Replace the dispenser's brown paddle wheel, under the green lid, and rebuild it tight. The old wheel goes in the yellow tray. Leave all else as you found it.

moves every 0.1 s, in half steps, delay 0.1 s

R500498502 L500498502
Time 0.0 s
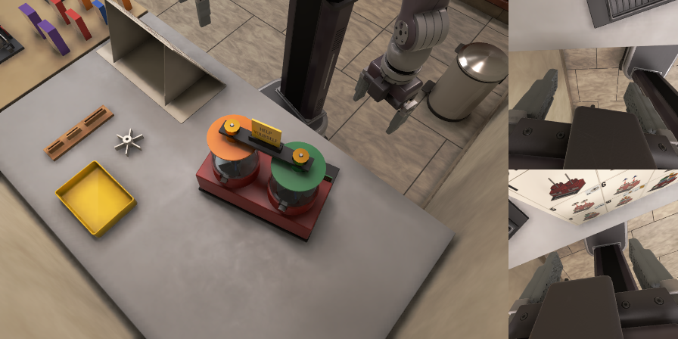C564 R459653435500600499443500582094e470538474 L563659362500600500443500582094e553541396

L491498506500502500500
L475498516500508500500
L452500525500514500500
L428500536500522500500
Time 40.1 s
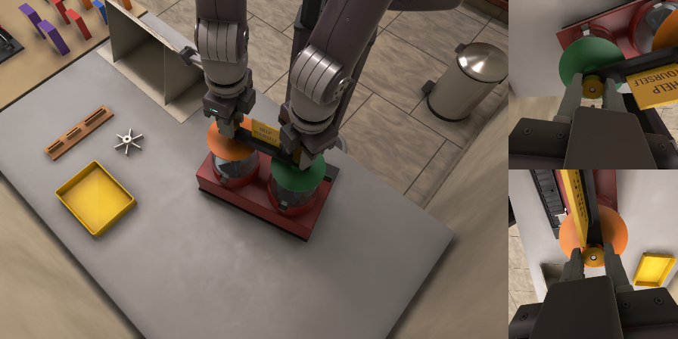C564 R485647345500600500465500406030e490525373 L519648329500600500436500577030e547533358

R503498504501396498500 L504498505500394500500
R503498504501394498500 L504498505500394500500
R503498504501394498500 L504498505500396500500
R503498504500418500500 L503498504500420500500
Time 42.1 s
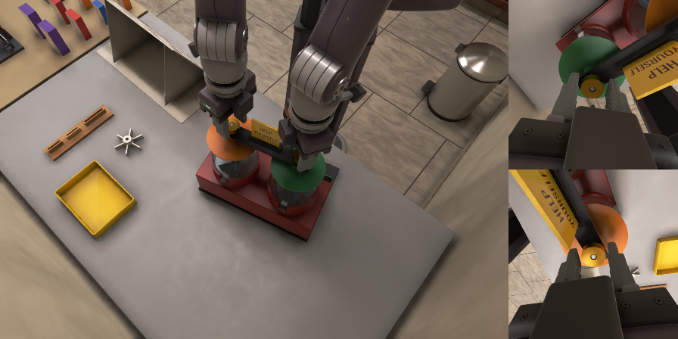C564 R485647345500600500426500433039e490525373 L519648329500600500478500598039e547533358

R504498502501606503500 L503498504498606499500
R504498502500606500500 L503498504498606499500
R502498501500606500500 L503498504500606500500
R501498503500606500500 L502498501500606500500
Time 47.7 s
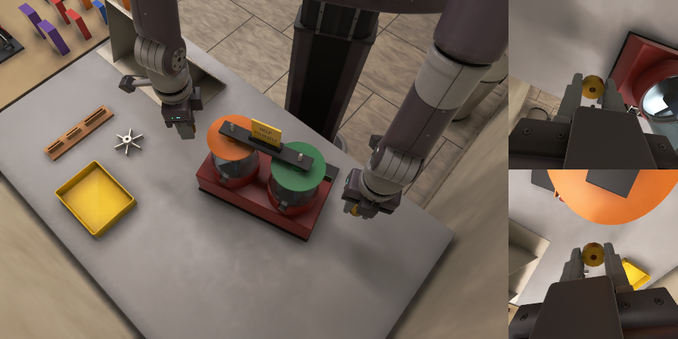C564 R459663353501600501502501400030e470540373 L552679311500600501407500537030e563558338

R477574510499538502500 L525586490497536501500
R476574512499536502500 L522588491497534501500
R474576511499536502500 L520588492497530501500
R475576510499538502500 L513580496498520499500
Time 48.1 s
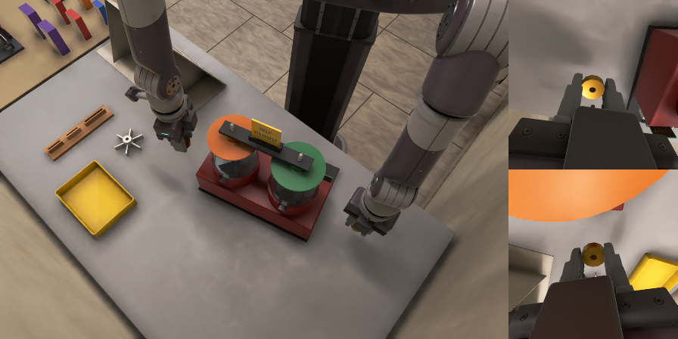C564 R453681355501600501474501404030e463556370 L558699309500600501421500561030e567577335

R475576510499538502500 L507568499498510499500
R477578510499534502500 L502544501
R480580508499530502500 L501522503
R487574504499520502500 L501506503
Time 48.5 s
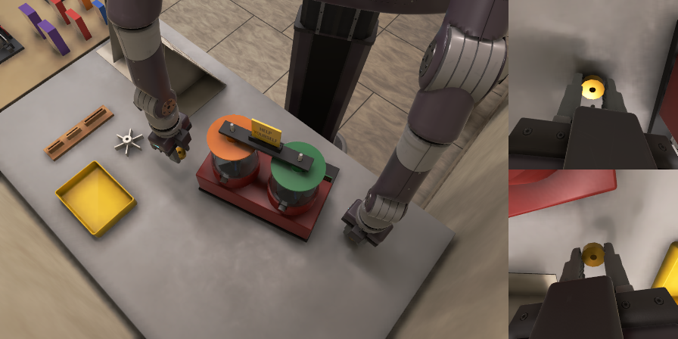C564 R447699357501600501447501415030e458574371 L559714308500600500427500568030e568593336

R494566504499510502500
R499542502
R502520501
R502506501
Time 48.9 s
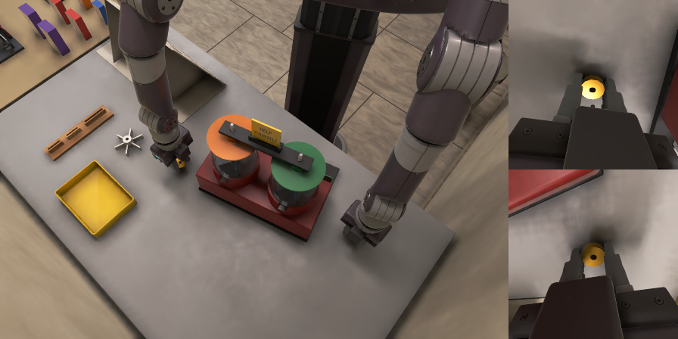C564 R445713358500600500439500421030e457589373 L559715308500600500427500568030e568594336

hold
hold
R504502502500500500510 L502502501500500500510
R504502502500500500509 L502502501500500500509
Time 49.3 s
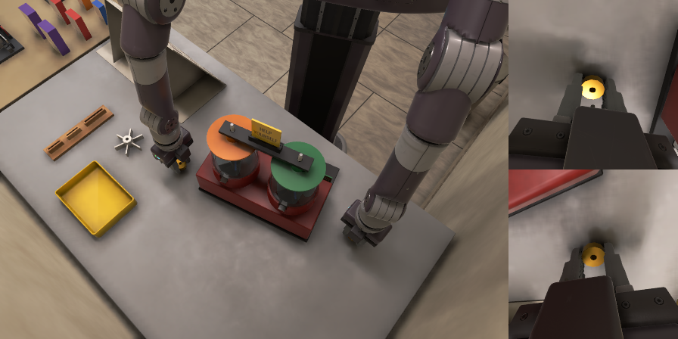C564 R445714358500600500439500421030e457589373 L559715308500600500427500568030e568594336

hold
hold
R501492503 L501486503
R501482503 L501470503
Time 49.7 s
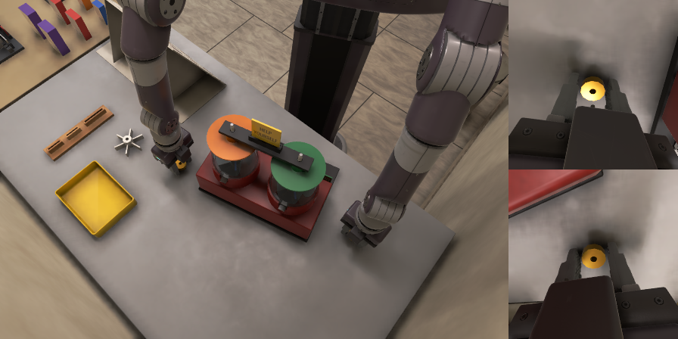C564 R445714358500600500439500421039e457590373 L559715308500600500427500568039e568594336

R502470501 L498448504500504500506
R502458501 L490422506500510500500
R502458501 L483406511500518500500
R501468503 L476402517502526501500
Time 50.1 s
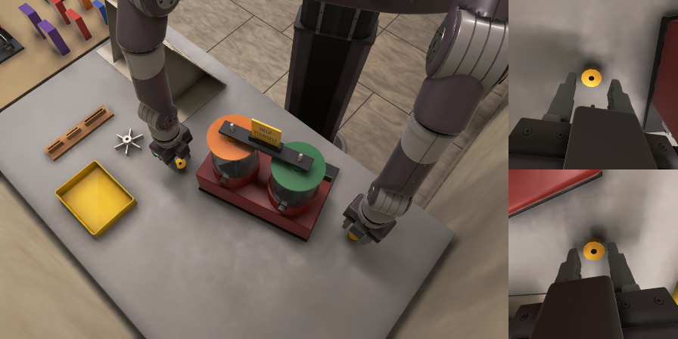C564 R445708358500600500439500421039e457584372 L558704309500600499429501571045e567582335

R500478500 L470400518502532501500
L468400519501534498500
L468402519501534498500
L468402519503534499500
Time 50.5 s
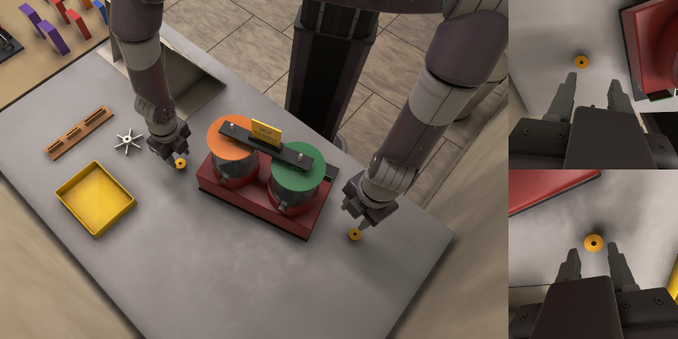C564 R445704358500600500439500421039e456579372 L552683312500600499447501585045e563561338

L469404520503532499500
L468404519502532501500
L464410522502534501500
L458422525502536501500
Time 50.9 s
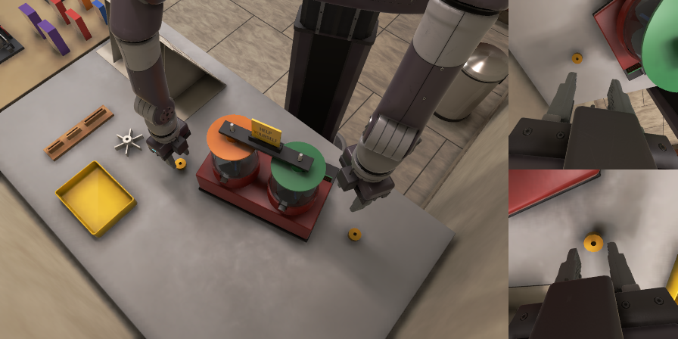C564 R445704358500600500439500421039e456579372 L545661316500600499469501595045e560542346

L451434529503536499500
L446444531503536499500
L443450532500536500500
L443452532500536500500
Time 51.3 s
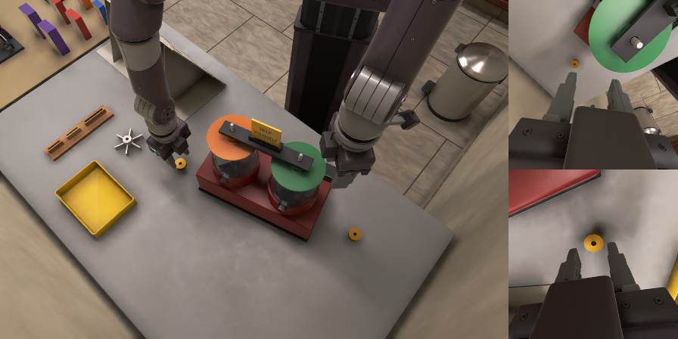C564 R445704358500600500439500421039e457579372 L534647321500600500496500600045e556531354

L444454534502536501500
L442454533502534501500
L442456533502534501500
L443460532502534501500
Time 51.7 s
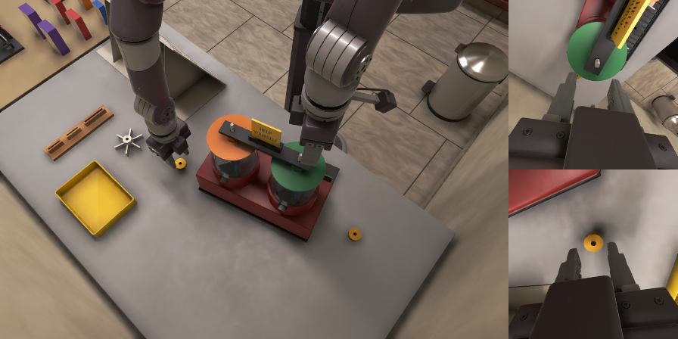C564 R445704358500600500439500421039e456579372 L521636328500600500523500597045e552526362

L452470527500530500500
L465484520500522500500
L479492514501512503500
L495496506
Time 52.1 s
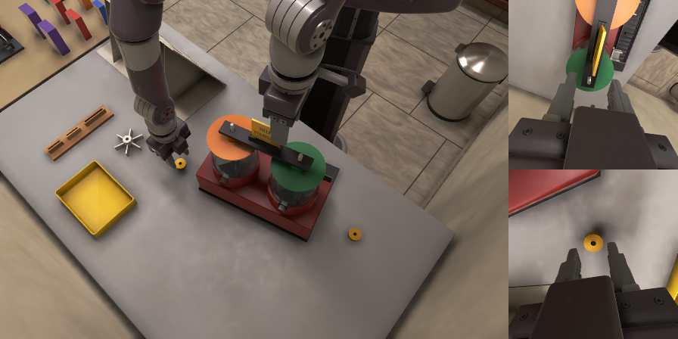C564 R445704358500600500439500421039e457579372 L509630334500600500545500589045e547524367

hold
L504498502500500500500
hold
hold
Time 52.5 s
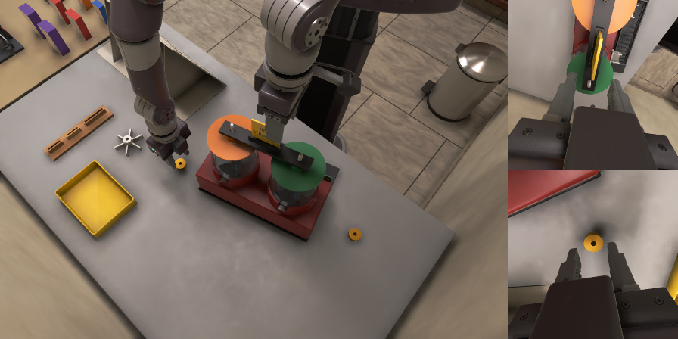C564 R445704357500600500439500421039e457579372 L509630334500600500546500589045e547524367

L498506504
L493514505
L489530508
L489546508
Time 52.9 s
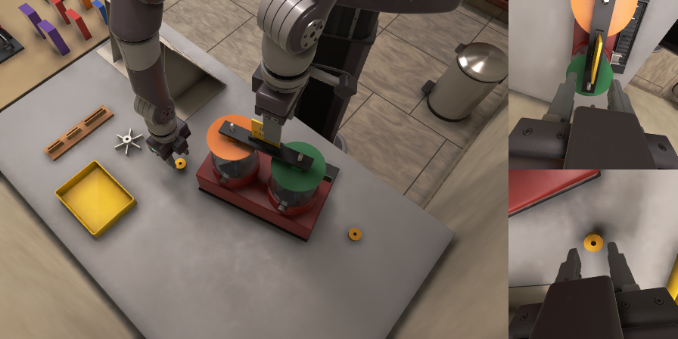C564 R445704358500600500439500421039e457579372 L508631335500600500546500589045e546525367

L493560505
L498568504
L502562501
L504548502
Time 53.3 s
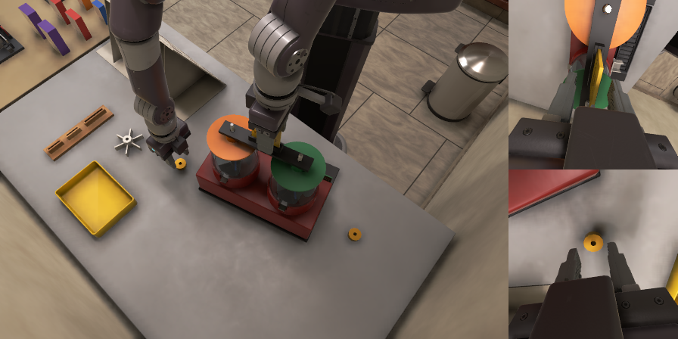C564 R445704358500600500439500421039e457579372 L505645336500600500546500589045e541534364

L504530502
L504516502
hold
hold
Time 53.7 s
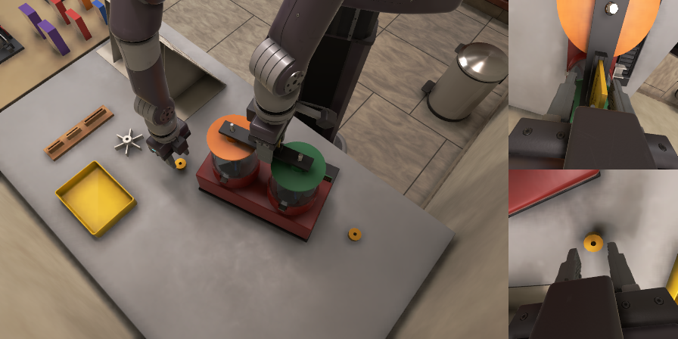C564 R445704358500600500439500421039e457579372 L506653336500600500546500589045e539539363

hold
L502498501500500500475
hold
hold
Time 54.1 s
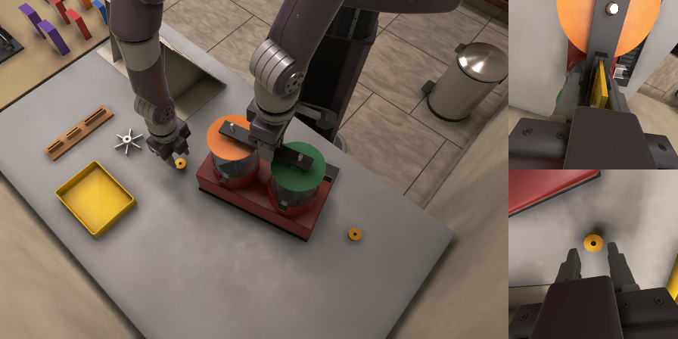C564 R445704358500600500439500421039e457579372 L506653336500600500546500589029e539540363

hold
hold
hold
R506480501500504500505 L504486502
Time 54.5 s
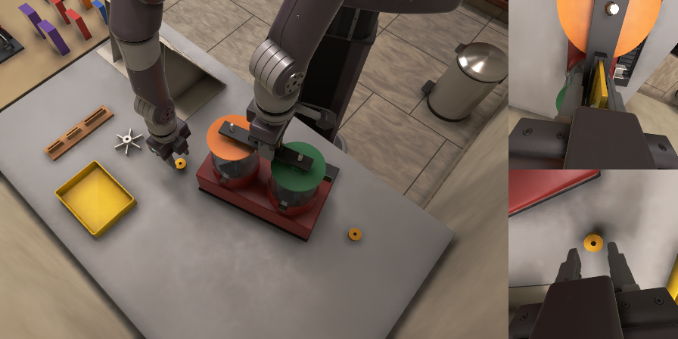C564 R445704358500600500439500421039e457579372 L505653336500600500546500589029e539540363

R513460497500510500500 L504470502
R521434495500518500500 L506444501
R528414494500524500500 L513426502
R529402492500528500500 L535434498500498500500
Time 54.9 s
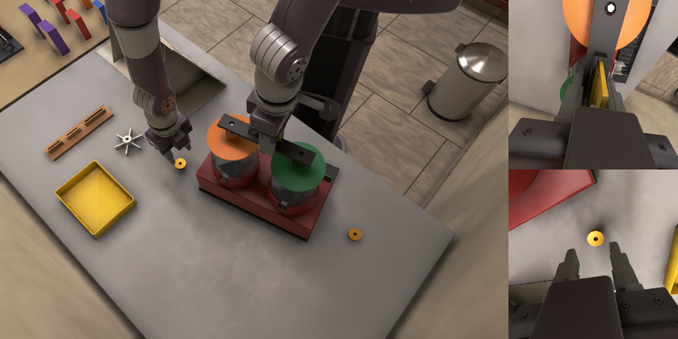C564 R448693356500600500431499427044e458571371 L506644336500600500546500589029e541535364

R530400490501528498500 L558458492
R531400489503528499500 L582484486501496498500
R531400489503528499500 L599500481501496498500
R531400489501530498500 L604508481500494500500
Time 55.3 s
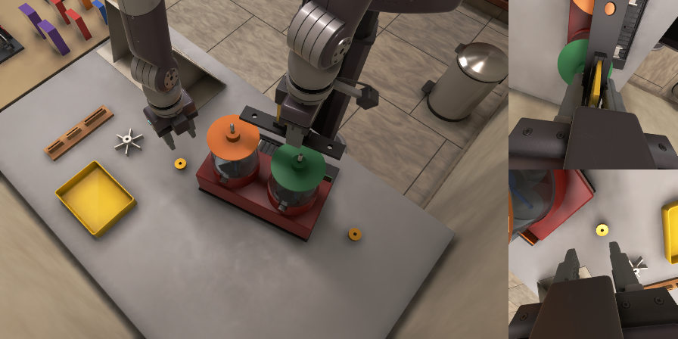C564 R454671354500600500417500444044e464550372 L520637333500600500544500590029e549525365

R535402489501528498500 L606512482500492500500
R543408486501524498500 L605516484498492499500
R554416483502520501500 L603520483499490497500
R566426476502516501500 L601532482499490497500
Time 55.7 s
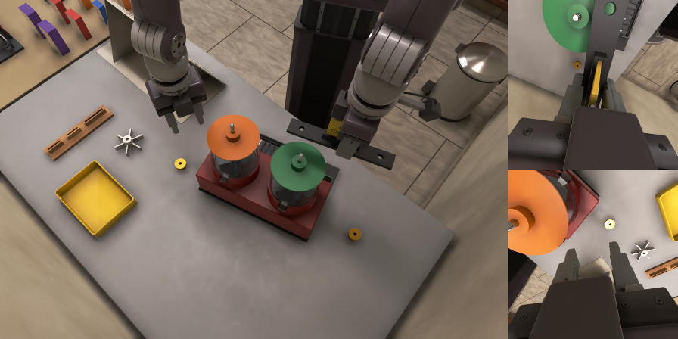C564 R462651351500600499408500461044e473531376 L542640329499600500539500592029e561523360

R575438471501512498500 L594542483498490499500
R584454469501508498500 L587552484498492499500
R587470466501506498500 L579562487499494497500
R593486464501506498500 L566574489
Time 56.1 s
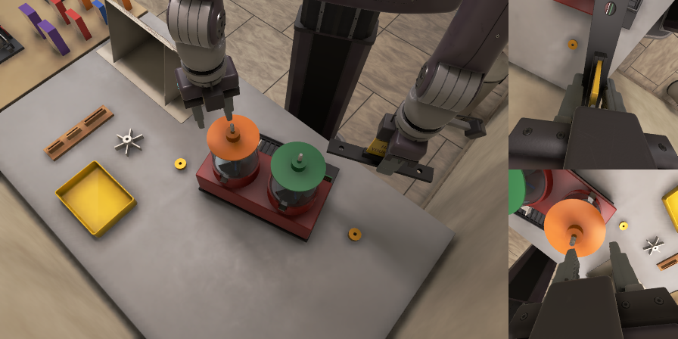C564 R479639344499600500405499469044e486521378 L562650325499600501532500595029e571527353

R595496464501506498500 L552584491498502499500
R595500463499508497500 L546592494
R595502464499508497500 L544594493498504499500
R594508465500510500500 L541594494498506499500
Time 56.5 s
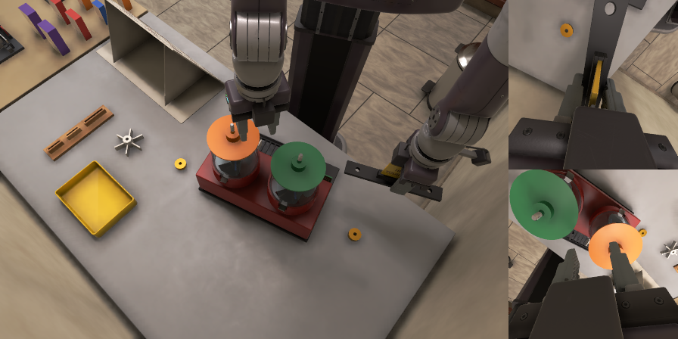C564 R500638335500600500403500475044e499522375 L574670323500600501533499594029e577542342

R589512467500510500500 L538596497497508501500
R566514476499508497500 L529598497497510501500
R544514484499506497500 L521600498498512499500
R521510495 L513598500498512499500
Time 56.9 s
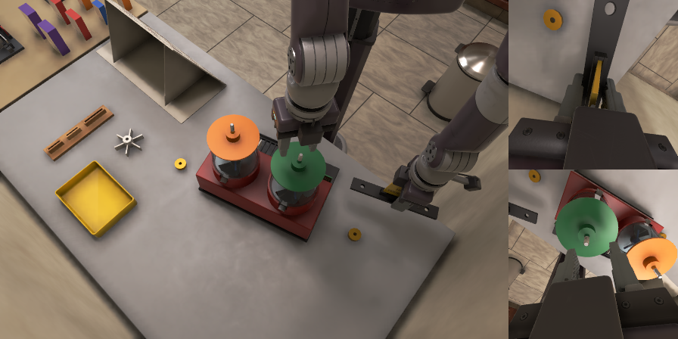C564 R517641329499600500402499481044e510527371 L581692322500600501539499592029e582563336

L508598502498510499500
L504584500497508501500
R498498504 L502568501
L501542503
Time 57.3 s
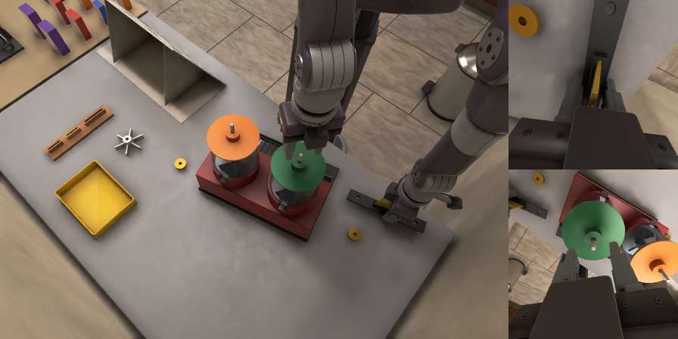C564 R519642328500600500402500482044e512529370 L583712322500600501545499589029e584584335

L500520504
L499506502
hold
hold
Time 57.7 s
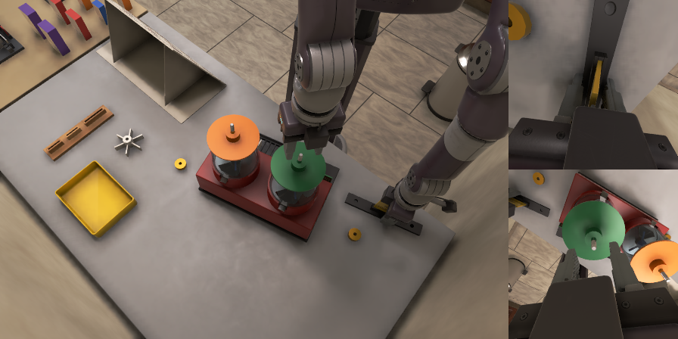C564 R519642328500600500402500482044e511529370 L583716322500600500545500589029e584590335

hold
hold
L497498501
R496498503 L495498502
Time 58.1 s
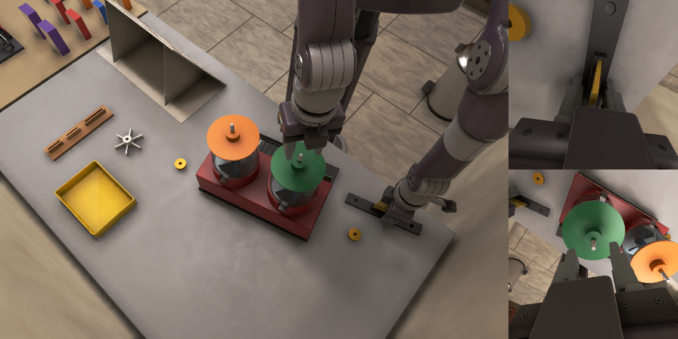C564 R519642328500600500402500482044e511529370 L583716322500600500546500589029e584590335

hold
hold
hold
R499512502500502500500 L499498502500500500516
R500528500
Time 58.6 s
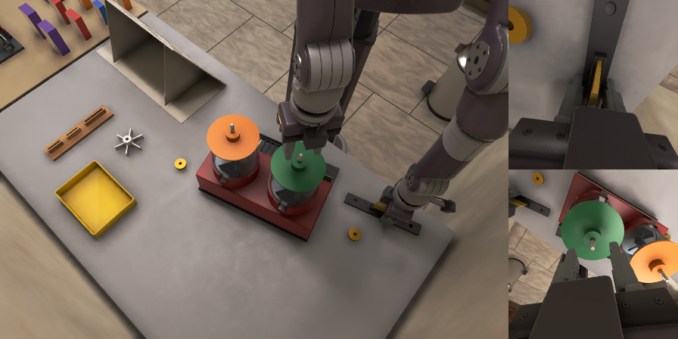C564 R518642328500600500402500482044e511529370 L583716322500600500545500589029e584590335

R500548500
R499558502498502499500
R499546502
R499524502
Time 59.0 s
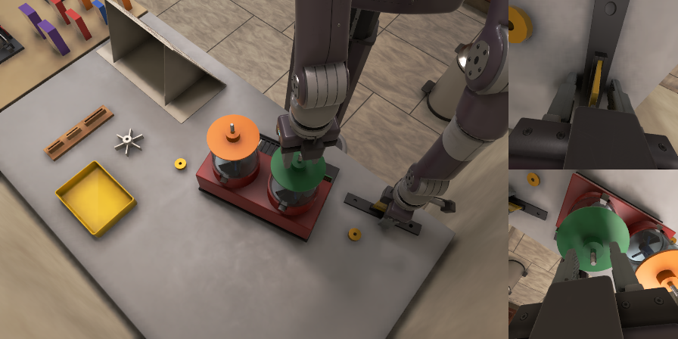C564 R518652328500600500401500484044e512536366 L583716322500600500546500589045e584590335

R498510504
hold
hold
R499498502500500500474
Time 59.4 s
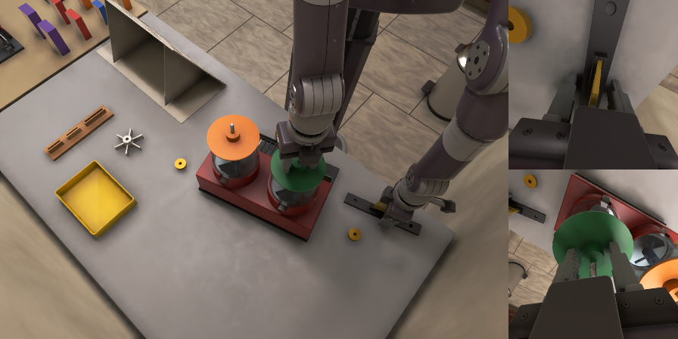C564 R518655328500600500401500484044e512539364 L583716322500600500546500589045e584590335

R499498502
hold
hold
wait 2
R498484504 L499478502
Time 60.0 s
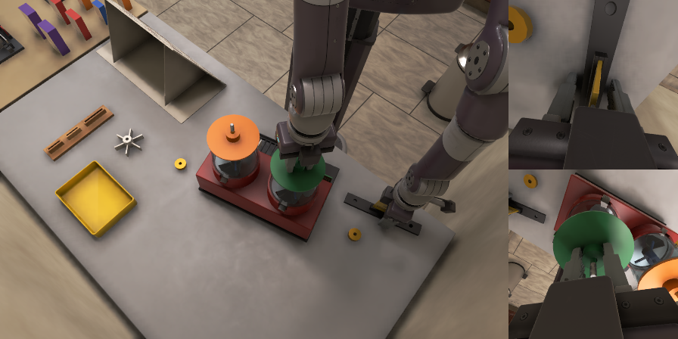C564 R518655328500600500401500484029e512539364 L583716322500600500546500589045e584590335

R499468502 L499454502
R499440502 L499424502
R496416503 L498402504500500500479
R480416503500504500500 L489400503500494500500
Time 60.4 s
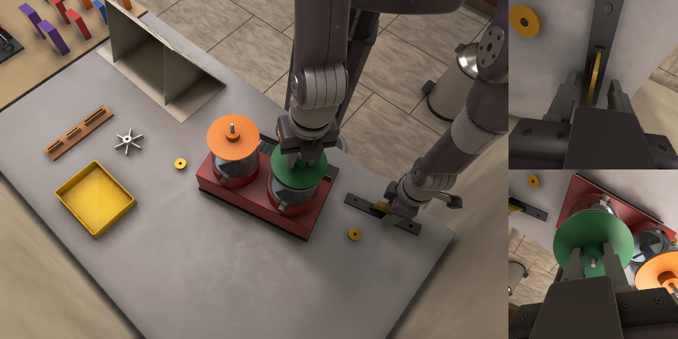C564 R518648328500600500401500484029e512533367 L583707321500600500545500589045e584580335

R460430504500510500500 L476408503503486499500
R428460504499518502500 L458426503503476499500
R404486503500526500500 L444436500500468500500
R393498503502530501500 L437442499500464500500
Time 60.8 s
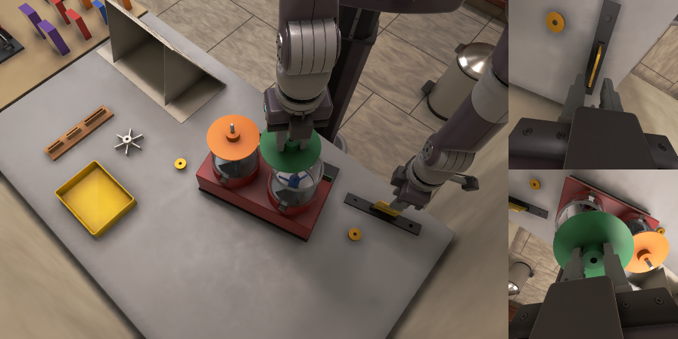C564 R510634328500600499400500491029e506523373 L578687322500600500536500593024e580561336

R392502505501530503500 L437446499502462501500
R395506507499530502500 L440446503502462501500
R397512508499530502500 L440446503502462501500
R401524505499528502500 L441448501502462501500
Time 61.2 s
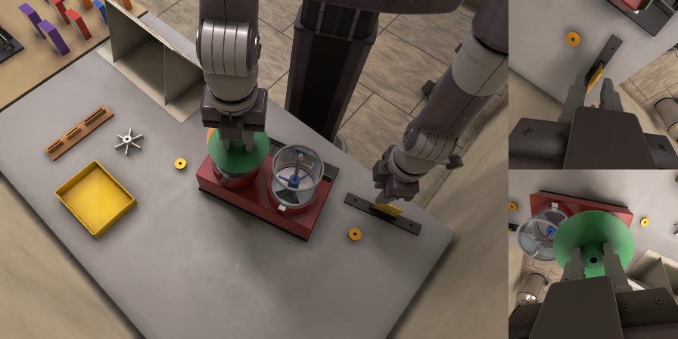C564 R486635329501600500401501514029e492524373 L565675321500600499508501600024e570550340

R403540504499526502500 L441448501502462501500
R409552503499524502500 L442448499500462500500
R416560502499522502500 L444450500500462500500
R427572505499518502500 L445450501502462501500
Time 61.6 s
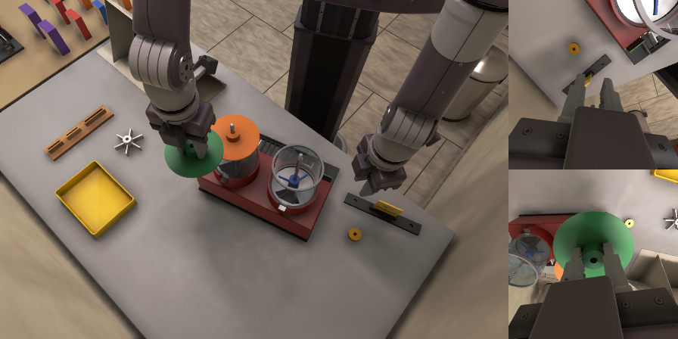C564 R465643329501600500406501534029e479531371 L552664321500600499479501598024e563541346

R439584505499516502500 L446450499502462501500
R449590503499514502500 L448452500502464501500
R453594503499512502500 L448450500499464502500
R458594503498510504500 L452452502499464502500
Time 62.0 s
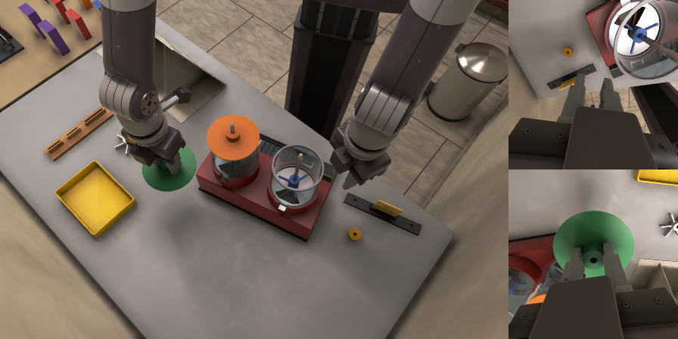C564 R450661330501600501411501545029e468548367 L539653320500600500451500587024e558535351

R462598503498508504500 L453454500502464501500
R472602501497506501500 L463466501502472501500
R481604502497504501500 L477478502500482500500
R489606503499504502500 L490488502500490500500
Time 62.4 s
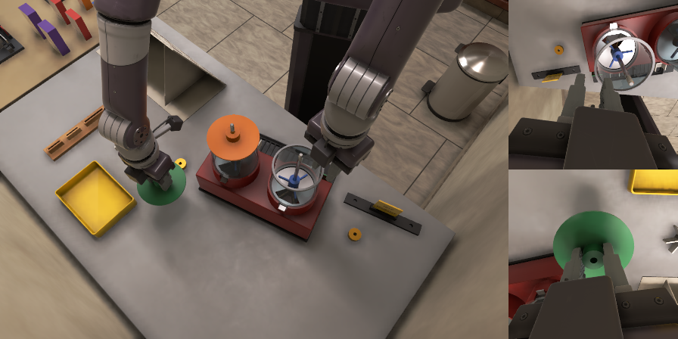C564 R442683330501600501414500551029e462569365 L529644320500600500431500572024e554531355

R495604502
R497590501 L504498502
R499572502
R502546501
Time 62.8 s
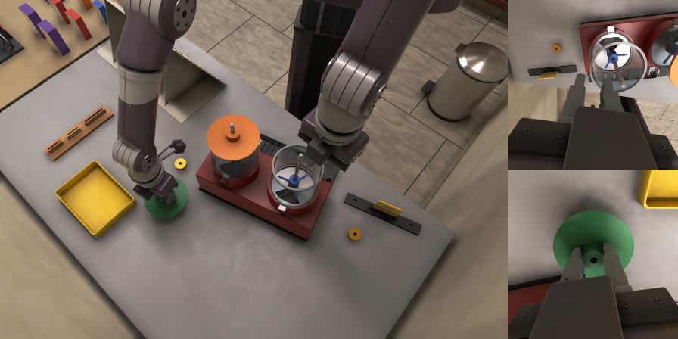C564 R439705330501600501415500552029e462593367 L527642320500600500428500569024e554530356

R504522502
R504508502
hold
hold
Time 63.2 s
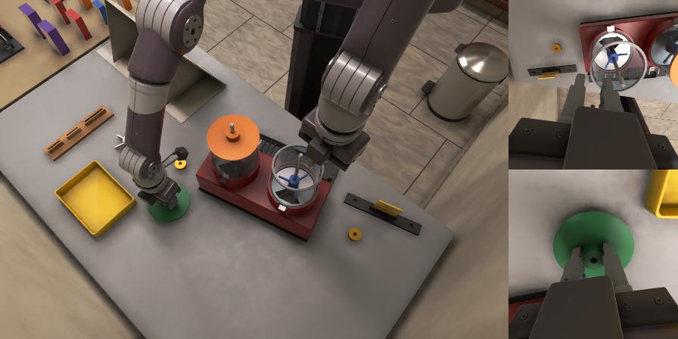C564 R439712330500600500415500552029e463601369 L528642320500600500428500569024e554530355

hold
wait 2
L504498500
hold
hold
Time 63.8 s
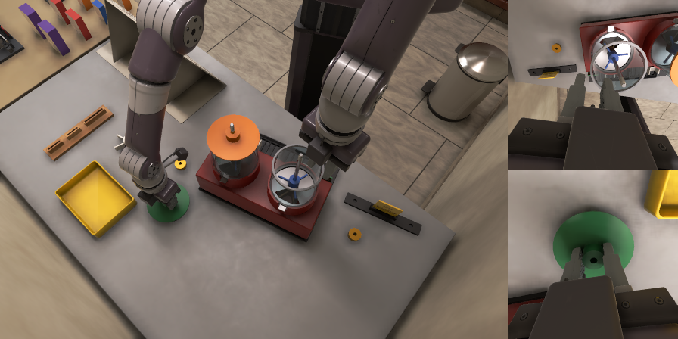C564 R439712330500600500415500552029e463602369 L528642320500600500428500569024e554530355

hold
R505502503500500500515 L502510501
L504526502
L504546502
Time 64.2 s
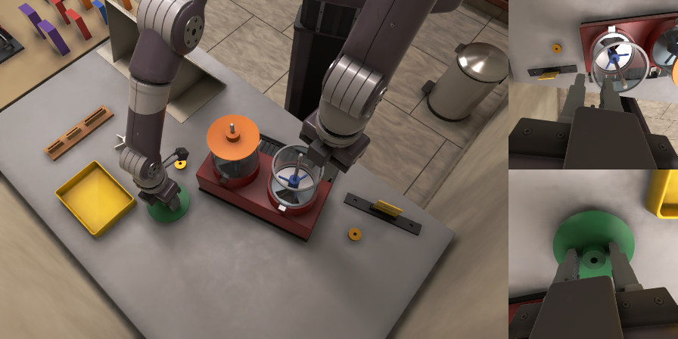C564 R439712330500600500415500552044e463602369 L528644320500600500428500569024e554531355

L502560501
L502566501
L504564502
L504548502
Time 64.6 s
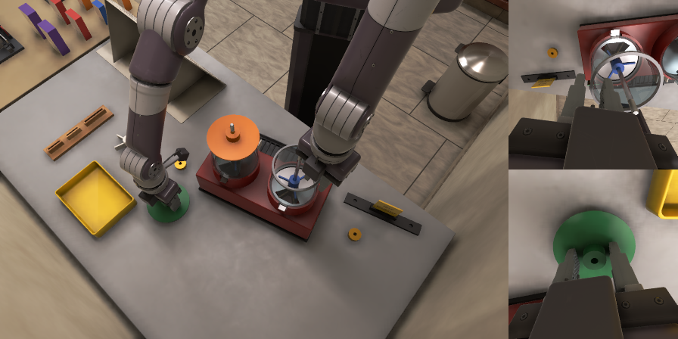C564 R439713330500600500415500552044e463602369 L528658320500600500428500569024e551540351

L502526501
hold
L503500504
hold
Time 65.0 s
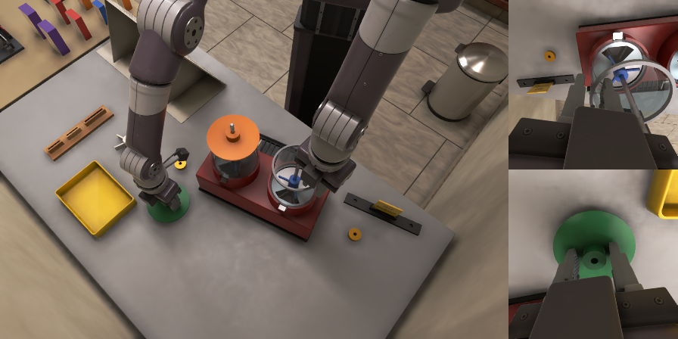C564 R439713330500600500415500552044e463602369 L528663320500600500428500569024e550546349

hold
L502498501500500500476
hold
hold
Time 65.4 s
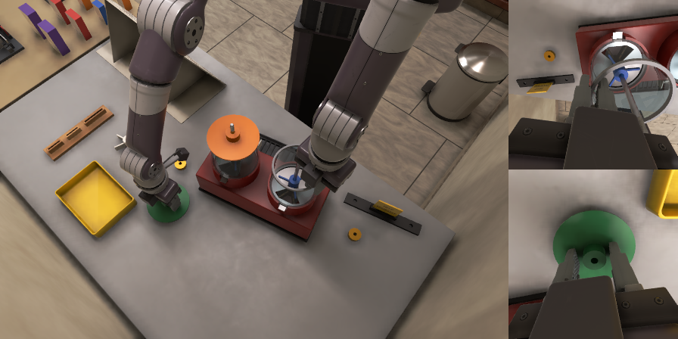C564 R439713330500600500415500552044e463602369 L528663320500600500428500569005e550546349

R501496503
hold
hold
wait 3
R504498500
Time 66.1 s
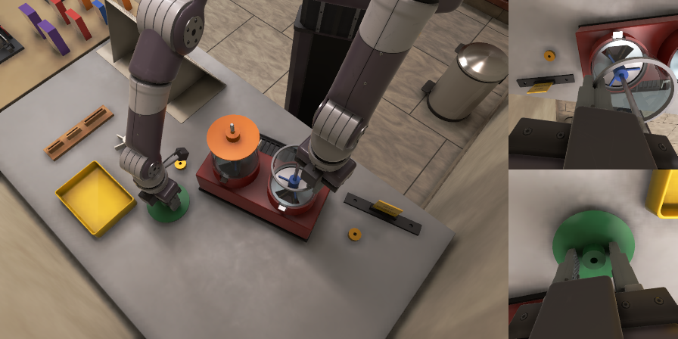C564 R439712330500600500415500552044e463602369 L528663320500600500428500569004e550546349

hold
R504496502
hold
hold
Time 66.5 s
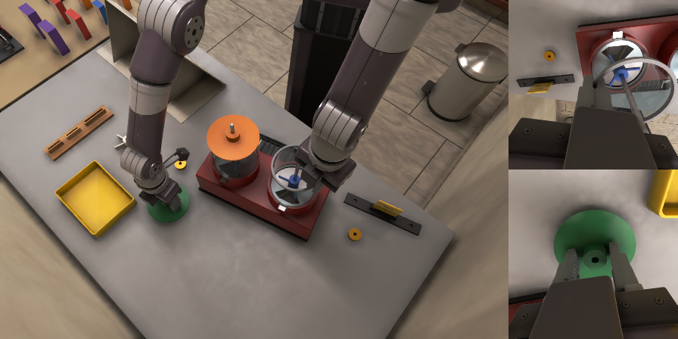C564 R440712330500600500415500552044e463602369 L528663320500600500428500569004e550546349

R502480501 L502486501
R504456502497500501496 L502468501
R510428503495498502500 L502436501
R518408505493498505500 L501412503
